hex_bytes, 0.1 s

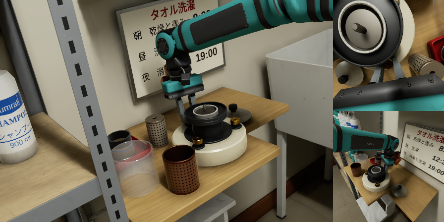R -3 445 947, 5 99 -13, -93 0 -38, 25. Camera 518, -6 40 91, 99 16 0

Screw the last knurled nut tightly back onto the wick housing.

8007FF800800800800E0F
